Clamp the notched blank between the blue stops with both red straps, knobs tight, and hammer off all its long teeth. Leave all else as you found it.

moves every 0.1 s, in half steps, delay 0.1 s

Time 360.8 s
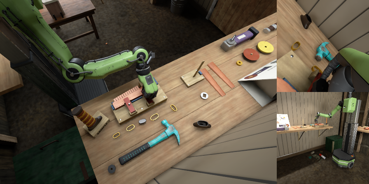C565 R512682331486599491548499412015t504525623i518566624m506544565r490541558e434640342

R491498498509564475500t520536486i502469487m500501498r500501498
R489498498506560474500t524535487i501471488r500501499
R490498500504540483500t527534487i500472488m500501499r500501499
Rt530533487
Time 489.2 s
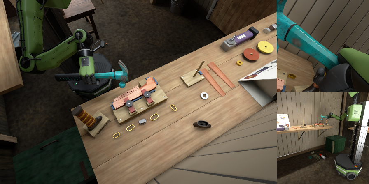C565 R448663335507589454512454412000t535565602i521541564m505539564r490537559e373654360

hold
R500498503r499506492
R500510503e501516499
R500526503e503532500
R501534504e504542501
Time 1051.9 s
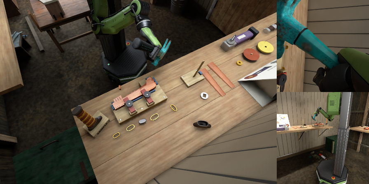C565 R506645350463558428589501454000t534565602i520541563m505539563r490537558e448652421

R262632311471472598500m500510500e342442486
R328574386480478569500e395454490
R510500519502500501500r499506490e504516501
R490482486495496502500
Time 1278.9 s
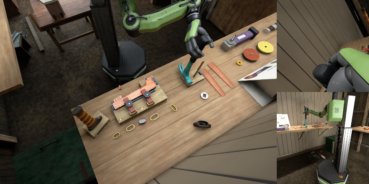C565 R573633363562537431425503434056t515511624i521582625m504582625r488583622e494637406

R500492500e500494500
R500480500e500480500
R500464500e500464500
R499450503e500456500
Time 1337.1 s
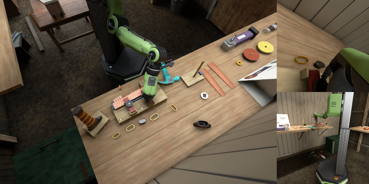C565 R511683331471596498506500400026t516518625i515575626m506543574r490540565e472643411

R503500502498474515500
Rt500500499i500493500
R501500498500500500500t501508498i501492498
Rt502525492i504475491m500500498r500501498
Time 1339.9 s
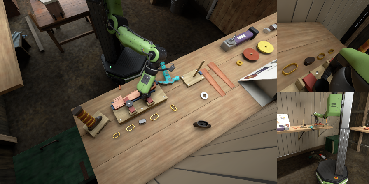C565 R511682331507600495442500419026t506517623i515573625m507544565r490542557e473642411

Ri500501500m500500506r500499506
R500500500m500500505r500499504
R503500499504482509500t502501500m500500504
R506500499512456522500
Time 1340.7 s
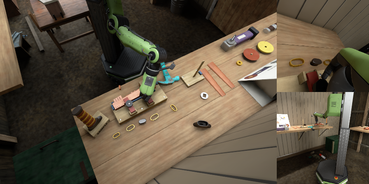C565 R511683331484599503481500402027t515518624i515575625m507544574r490540566e474641411

R506500501501454524500t500509500i500491500
R503500502500478512500t500506499i500494499r500500499
Rt501521495i502481495m500500498r500501498
Rt504535488i505470488m500500497r500500497
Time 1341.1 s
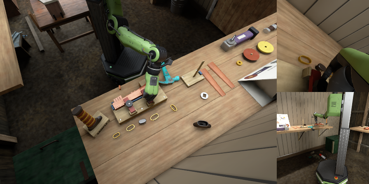C565 R511683332470595498508500400020t515522624i515569625m507544574r490540566e473643411

Rt504542482i506463482m500500497r500500497
Rt504541482m500500497r500500497
R504502498499514490500t502543481i499463481m500500497r500500497
R498498496498536480500m500500497r500500497
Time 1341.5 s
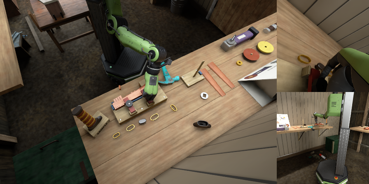C565 R511683332470595498507500400017t516524624i519567624m507544570r490540562e473643411

R493498496498552473500t507543480m500500497r500501497
R493498496496556472500t510543481m500500497r500501497
R491498499492556471500t513542481i505465483m500500497
R488498500489556472500t517540483i504467485m500500497r500501498
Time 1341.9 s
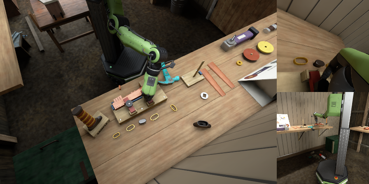C565 R512683331487599503477500403016t506524623i517566624m507544566r490541558e475641411

R487498501486556473500t520539484i503469486m500501498
R488498504485556472500t523537485i502471487m500501498r500501499
R490498505488540481500t526536486i501473488r500501499
R491498504494520491500t529535486
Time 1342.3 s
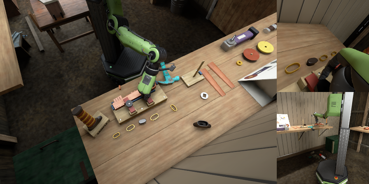C565 R511683331507600494443499418013t499526622i521564624m507545563r490542556e473642411

R493498503t530536485i500470485
hold
Rt523534488i500470486
Rt514516498i500487496
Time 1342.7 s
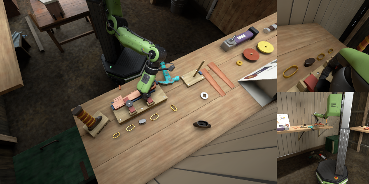C565 R511683331510599491438499422014t499526621i519565624m507545562r490543556e472643411

Rt501500500i502500500
Rt500499500i501502500
Rt501498500i501503500
Rt501497500i501503500
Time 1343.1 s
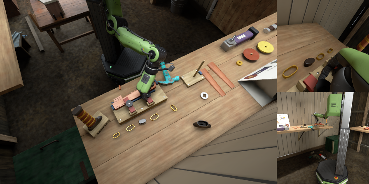C565 R511683331510599491437499422016t498525621i521567625m507545562r490543556e472643411

Rt507489501i499510501m500499504r500499503
Rt511491502i496511501m500499506r500498506
Rt512495502i496507500m500500506r501497507
Rt508500502i496500500m500500506r500499506
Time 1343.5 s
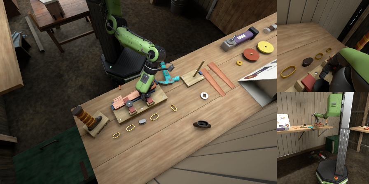C565 R510683331510599491436499423031t507515623i519578626m507544567r490541560e472643411

Rt505501501m499500505r500500504
R500488500503498502500i498499500m499499504
R501472498506494506500t502501500
R498462496508486510500r500500501
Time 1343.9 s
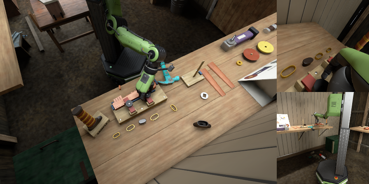C565 R510682331510599492437500423029t514516624i516577626m506544573r490540565e472642411

R491462492511476516500m500500501
R477468483513470520500
R467478474515464526500
R455488470514462527500
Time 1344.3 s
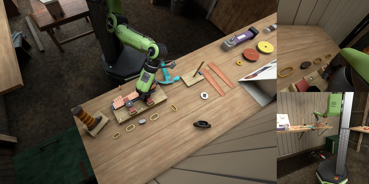C565 R507674329497600501452500413029t515516624i515577626m506543574r490540566e474636408

R449494465511462528500
R447500467508462529500
R449504468506462528500
R458510473505464527500
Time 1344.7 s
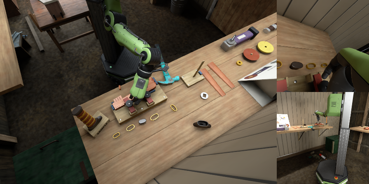C565 R497673323479598506474500403029t515516624i515577626m506543574r490540566e472633406

R468516480502468523500
R480518487500474519500
R490516494500478514500
R497510498499486509500
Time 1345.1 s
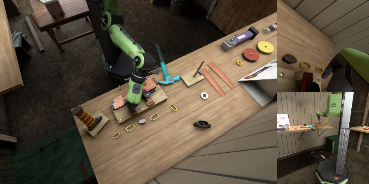C565 R489676318461592500499500400029t515516624i515577626m506543574r490541566e468634405

hold
hold
R502498501500500500500
hold
R501502503499498502500
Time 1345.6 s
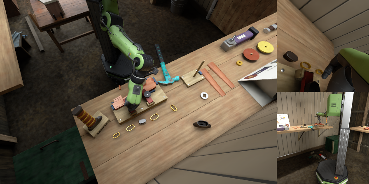C565 R488677318458591498504500400029t515516624i515577626m506543574r490540566e468634406

R498508503500496504500
R497516505500492507500
R500522504500490507500
R501526503500492504500
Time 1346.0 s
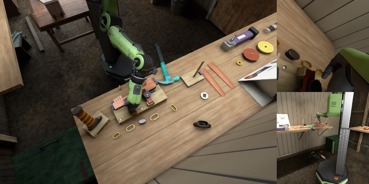C565 R488680319454589496509500400029t515516624i515577626m506543574r490540566e466637407

R500520500
R500510500t501506500i500494500
R500504500500500500500t501512500i500488500
Rt500503500i500496500
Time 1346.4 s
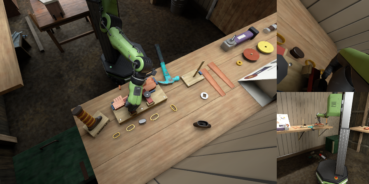C565 R488683319454589495511500401021t515521625i515572626m506543574r490540566e466638407

Rt501513497i501488497m500500498r500500499
Rt503529490i504474490m500500497r500500497
Rt505543481i506462481m500500497
R501498498500506496500m500500497r500500497
R499498497500528481500t505544480i506461480m500500497r500500497
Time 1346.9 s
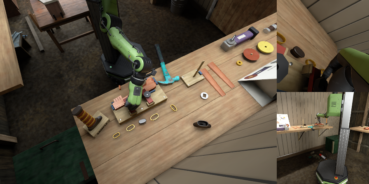C565 R488683319454589495510500401016t515524624i516567625m506543571r490541563e466637407

R496496495499548468500m500500497
R493496496496558465500m500500497r500500497
R492496497493560465500t511543481i506463482m501500497
R491496499490562468500t512541482i505465484m501500497r500501497
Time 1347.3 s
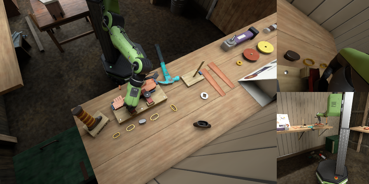C565 R488683319474596506478500403016t508524624i516566624m506543567r490541560e470633405

R490496501487562468500t514540483i505467485m500500497
R492496502485564472500t515539484i504468486m500501498r500501498
R492496505481564474500t517539485i504469487m500501498r500501498
R494498506477562476500t519538485i503470487m500501499r500501499
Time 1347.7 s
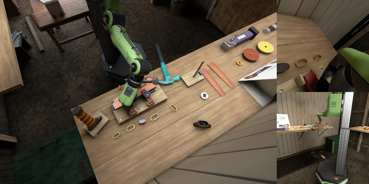C565 R488683319498600501438500421016t504524623i518566624m507544564r490542557e471632405

R494498506478554479500t522537485m500501499r500501499
R496498507487534487500t523536486i502471488
Rt525536486
Rt525537485i500468486
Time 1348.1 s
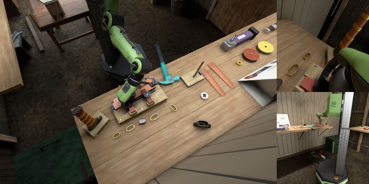C565 R487683319508599488418500443014t503526622i522566625m507545563r490543556e469634406

R499498497t525540482i499464481
Rt517528491i497470486
Rt505507499i501493498
Rt501500500i503500500
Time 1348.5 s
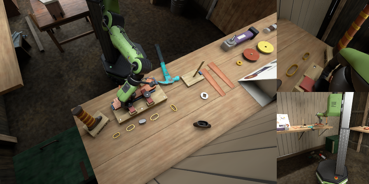C565 R487683319508599488418500443015t504525623i521566625m507545563r490543555e469634406

Rt501498500i502503500
Rt501498500i502504500
Rt503495500i501506501m500500501r500500501
Rt508493501i496506501m500499505r500499505
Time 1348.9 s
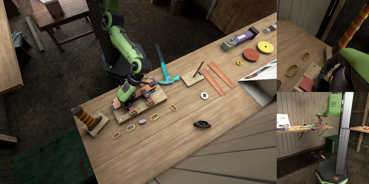C565 R487683319508599488417500444021t503522623i524569625m507545563r490543556e469634406

Rt512494501i494503500m500498507
R502500501503492502500t508499501i495502499m500498508r500499505
R504500498514470511500t504502501i496501500m500500506r500499505
R505500496522448521500i497501500r500499505
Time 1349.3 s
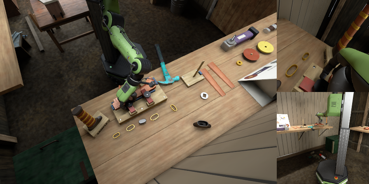C565 R487683319507599490420500440027t514516624i518574625m507543571r490542561e470633405

R505498496524438527500m500501502
R506498499520436529500r500499502
R506500499517436529500t501500500
R506502499514442527500t501506500i500495500
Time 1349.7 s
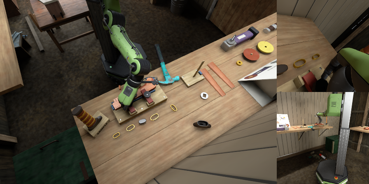C565 R487682319488599506453500412026t514518624i516575625m507544574r490540566e471632405

R504500500507466516500t501511500
R503500499501488506500t500505500i499495500
R500500500t500499500i499495500
Rt500504499
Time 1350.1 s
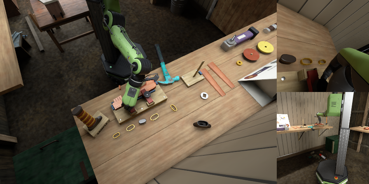C565 R488682319477597506473500404021t515521625i515570626m507544574r490540566e471633405

Rt502523494i503482494m500500499r500500498
Rt504539486i506468486m500500497r500500497
Rt506548478i508460478r500500497
R498498499498508496500i507461479m500500497r500500497
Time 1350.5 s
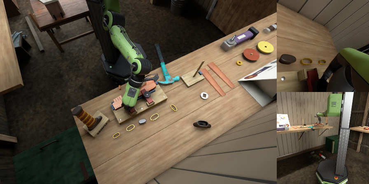C565 R488683319477597507473500404017t515523624i515566625m507544572r490540564e470633405

R496498500494528487500i508460479m500500497r500500497
R496498500490546478500t505545479i507461479m500500497r500500497
R494498499486556473500t506543481i506463481m500500497r500501497
R492498502484558473500t509538485i505467485m500500497r500501497
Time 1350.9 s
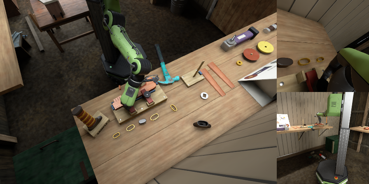C565 R488683319490599505452500412016t510524624i517566625m507544568r490540560e471632405

R492498505482558477500t513535487i504472488m500500497r500501497
R491498506479556477500t516532489i503475490m500500497r500501498
R492500509475556480500t520529491i504477492m500500497
R493500512476550482500t523527493i503481494m500501498r500501499
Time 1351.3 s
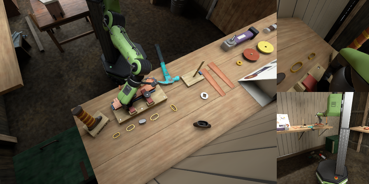C565 R488683318505600494425500434015t501524623i515565624m507544565r490541557e470633405

R495500508485530490500t525528492i500479492r500501499
R497500505495514497500t526529491i500476490r500501499
Rt527531490i501474490
hold
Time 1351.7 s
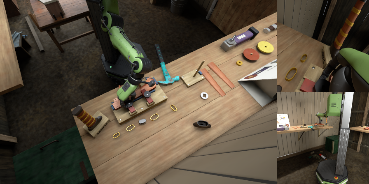C565 R488683319511597480413500451015t501525622i518566625m507545563r490543556e468635406

Rt517521496i501482494
Rt503505500i498495499
Rt499499500i499501500
Rt500497500i499502500
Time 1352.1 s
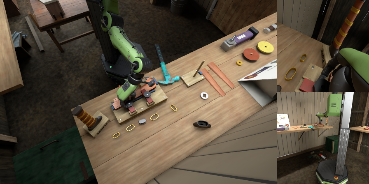C565 R487683319511597480412500452016t501525622i519567626m507545563r490543556e468635406

R498500503500502500500t501497500i499504500
Rt502494500i499505500m500500501r500499501
Rt508494501i498507500m500499505r500499505
Rt510496502i497504500m500499506r500499505
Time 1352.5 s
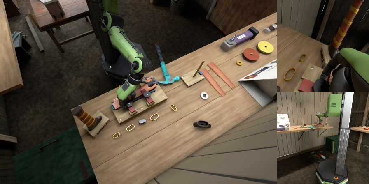C565 R487683319510597480412500453024t502520623i518572626m507545563r490542556e468635406

Rt510499502m499500506r500499505
Rt506501501m499500506r500499505
R501500498503492502500m500499505r500499505
R502498497517472511500t502501500
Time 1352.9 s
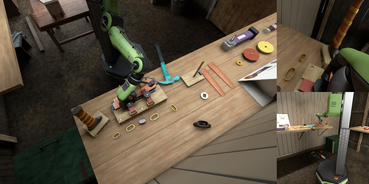C565 R487683319510597480412500453027t513517625i515575626m506544571r490541563e468635406

R502496497528452520500
R503496495527442524500m500500501
R505500496525438525500
R505500496521438527500
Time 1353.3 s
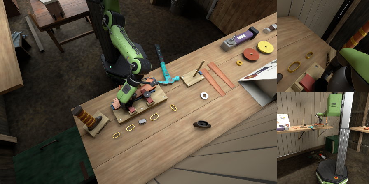C565 R487682319500600500433500426026t515518625i515575626m506543574r490541566e471632405

R507500497515444526500t501506500i500494500
R503500499507468516500t501511500
R502500501t500505500i500494500
Rt500499500i500494500
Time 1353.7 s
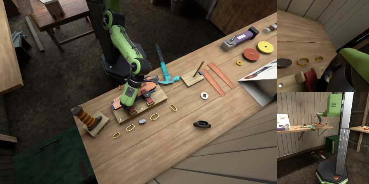C565 R487682319484599506460500408020t515522625i515570626m506543574r490541566e471632405

R499500497500500500500t500513497i501487497m500500499r500500499
Rt502531489i504472489m500500497r500500497
Rt505546479i507461479
Rt505546478i508461479m500500497r500500497
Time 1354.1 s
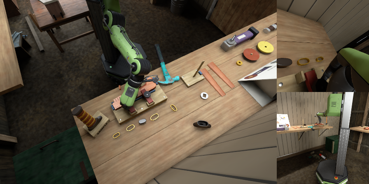C565 R487683319484599507460500408017t515523624i515566625m507543572r490541564e471632405

R500498500498508496500t505547478i508460478m500500497r500500497
R497498501494528487500t505545480i508461480m500500497
R496498500488546478500t505541482i507463482m500500497r500500497
R494498501484554476500t506536486i506468486m500500497
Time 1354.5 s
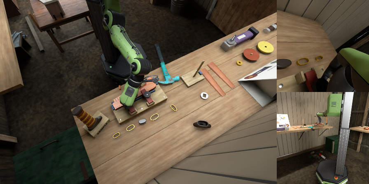C565 R488683319491599505449500414016t512524624i515567625m507543569r490541560e471632405

R492498505481556478500t508531490i504473490m500500497r500501497
R491500506478556479500t512527492i503477492m500500497
R492500509475556480500t516524494i503480494m500500497r500501498
R494500513469554481500t519521495i502484495m500501498r500501498
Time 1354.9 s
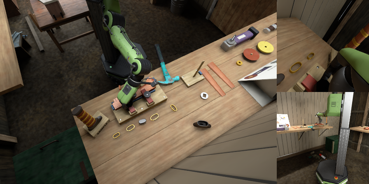C565 R488683318507599490420500439016t503524623i515566625m507543565r490542557e469634406

R494502513468546483500t521519496i501486496r500501499
R496502510480528490500t522519496i501484495m500501499r500501499
Rt525526493i502477492r500501500
Rt522534488i505470488
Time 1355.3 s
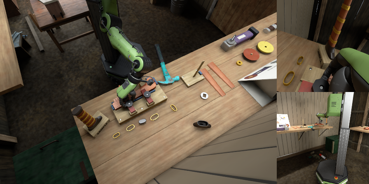C565 R487682320512595471408500461015t505525623i515566625m507545563r490543556e466638407

Rt521537485i506468485
Rt515525493i503478492
Rt504506500i501495499
Rt500498500i500501500
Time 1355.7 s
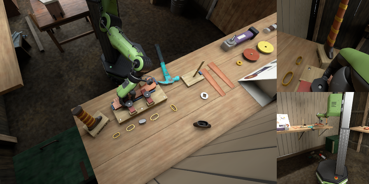C565 R487682320512595471408500462015t504526623i515566625m507545563r490543556e466638407

Rt501497500i500503500
Rt502496500i500503500
Rt504495501i501505500m500500501r500499501
Rt509492501i501508500m500499506r500498505
